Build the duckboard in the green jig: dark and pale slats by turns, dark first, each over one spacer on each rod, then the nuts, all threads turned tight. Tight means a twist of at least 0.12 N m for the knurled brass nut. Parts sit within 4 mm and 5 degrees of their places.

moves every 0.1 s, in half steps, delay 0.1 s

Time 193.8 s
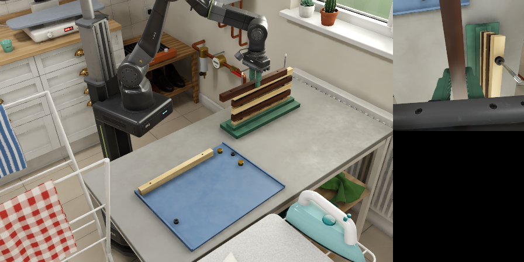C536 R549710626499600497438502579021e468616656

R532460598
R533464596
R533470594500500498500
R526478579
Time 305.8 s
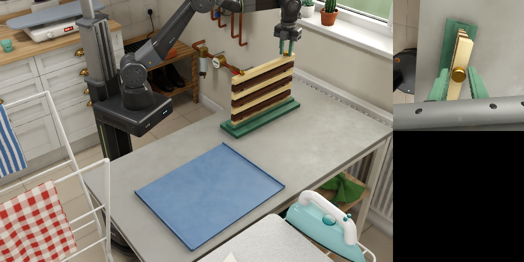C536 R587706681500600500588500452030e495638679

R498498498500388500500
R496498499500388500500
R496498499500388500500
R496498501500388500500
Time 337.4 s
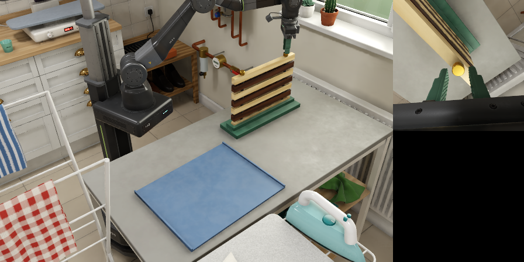C536 R588703681500600500494500600032e495638679

R496522501
R498510500
hold
hold
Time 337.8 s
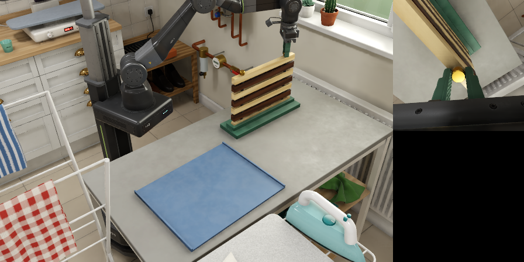C536 R588707681499600500493500600021e495638679

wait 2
R496500499500544498500
R496500499500586498500
R496498501500602500500
R498498500500604500500
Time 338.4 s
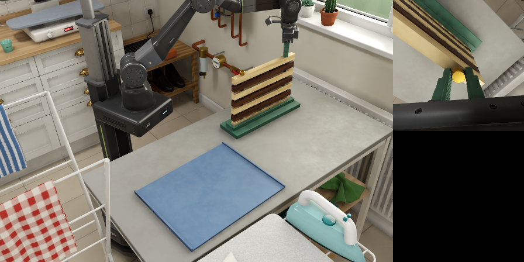C536 R587707681500600500523500597022e495638679

R498498498500604500500
R496498499502604500500
R498498498500606500500
R498498500500606500500
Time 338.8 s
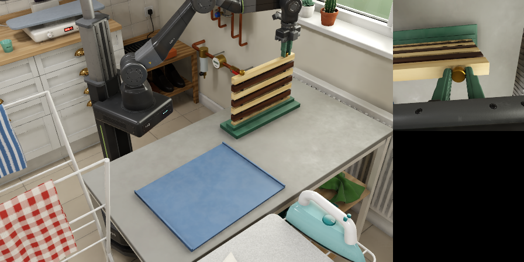C536 R588707681500600500584500554021e495638679

R496498501500604500500
R496498501500604500500
R498498498500604500500
R498498498500602498500
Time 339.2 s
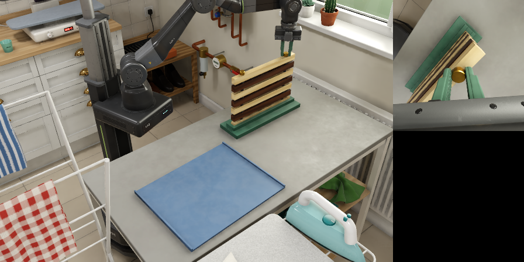C536 R588707681500600500598500479021e495638679

R496498499500594500500
R496498501500580500500
R498498498500558500500
R498498498500536500500
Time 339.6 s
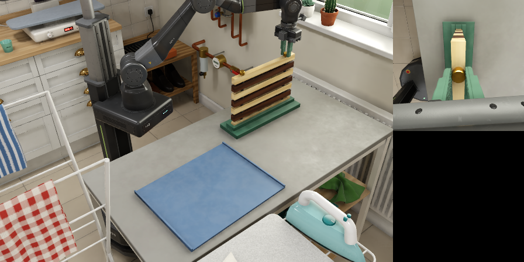C536 R588707681500600500563500422021e495638679

R496498499500518500500
R496498501
hold
hold
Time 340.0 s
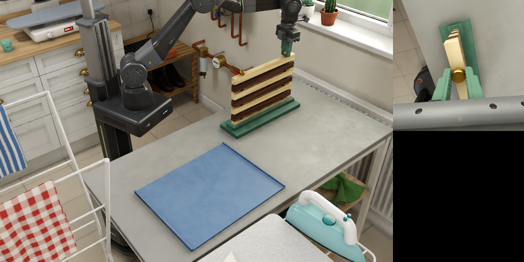C536 R588707681500600500549500413021e495638679

hold
hold
hold
R498498498500502500511
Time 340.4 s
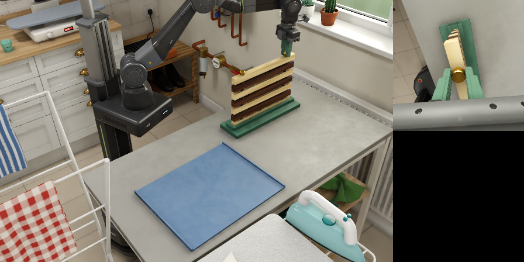C536 R588707681500600500549500413021e495638679

hold
hold
hold
hold
R496490501
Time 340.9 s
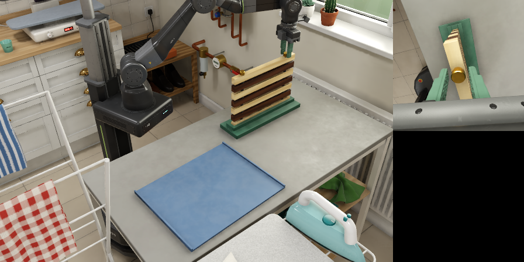C536 R588707681500600500548500413032e495638679

R496480501
R494460501
R492438503500500500513
R485424517
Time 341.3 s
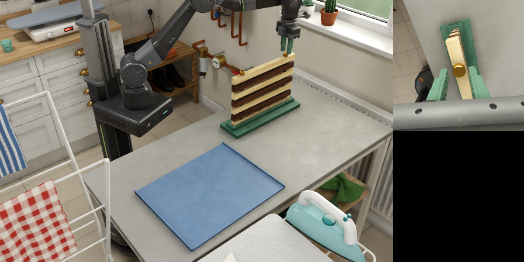C536 R587699681500600500548500412032e494637679

R473424531
R464436539
R466452539
R473468529
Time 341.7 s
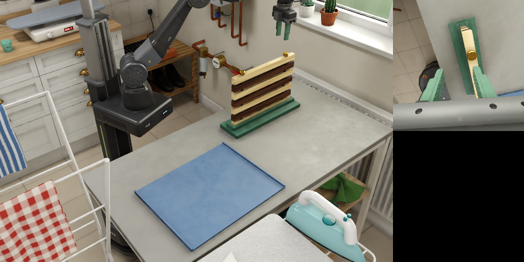C536 R581686689500600500548500413045e489632682

R483480519
R490488510
hold
R496498499
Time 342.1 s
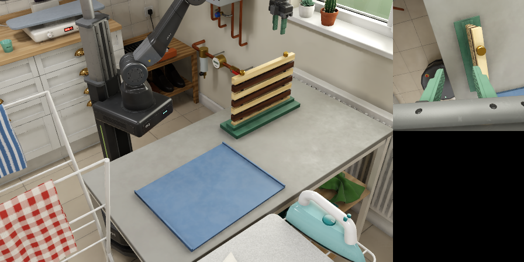C536 R579683692500600500548500412045e487631683

hold
hold
hold
hold
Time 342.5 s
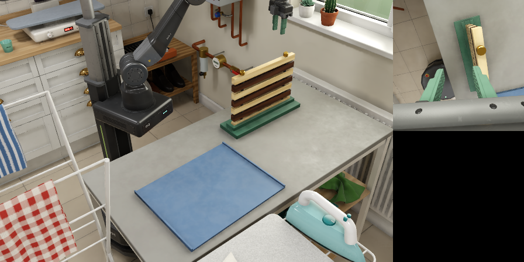C536 R579683692500600500548500412045e487631683

hold
hold
hold
hold
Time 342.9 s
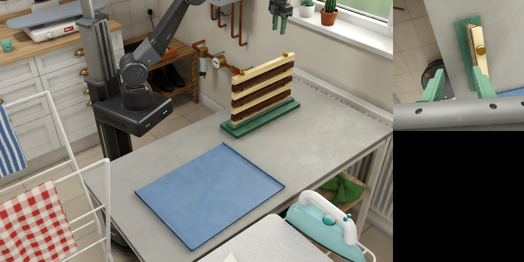C536 R579683692500600500548500412045e487631683

done
